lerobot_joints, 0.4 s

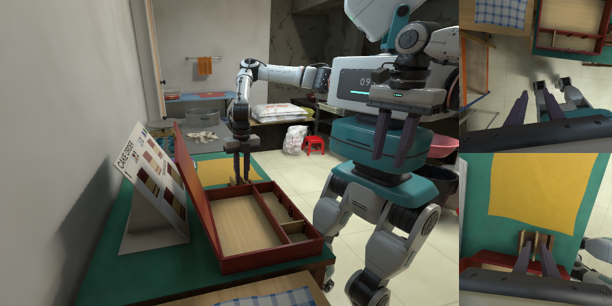R joints 104 49 -123 108 92 -66 156, 432 -254 828, -1 0 -100, -98 19 1, 24. L joints 103 47 -74 137 -66 100 -87, 270 160 1029, 0 0 -100, 0 -100 0, 40. Torso joints 347. Base. Camera 844 429 1260, -43 -82 -38, -88 48 -2
{"right_j1.pos": 103.5, "right_j2.pos": 49.5, "right_j3.pos": -123.5, "right_j4.pos": 107.6, "right_j5.pos": 92.0, "right_j6.pos": -65.7, "right_j7.pos": 156.0, "right_grip.pos": 19, "left_j1.pos": 102.5, "left_j2.pos": 46.9, "left_j3.pos": -74.2, "left_j4.pos": 136.9, "left_j5.pos": -65.5, "left_j6.pos": 100.2, "left_j7.pos": -86.6, "left_grip.pos": 31, "t1.pos": 347.0, "forward.pos": 0.0, "left.pos": 0.0, "turn_left.pos": 0.0}

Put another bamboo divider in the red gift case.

{"right_j1.pos": 102.2, "right_j2.pos": 49.5, "right_j3.pos": -123.3, "right_j4.pos": 107.3, "right_j5.pos": 91.0, "right_j6.pos": -64.9, "right_j7.pos": 156.1, "right_grip.pos": 19, "left_j1.pos": 102.4, "left_j2.pos": 46.9, "left_j3.pos": -74.3, "left_j4.pos": 136.9, "left_j5.pos": -65.7, "left_j6.pos": 100.1, "left_j7.pos": -86.6, "left_grip.pos": 31, "t1.pos": 347.9, "forward.pos": 0.0, "left.pos": 0.0, "turn_left.pos": 0.0}
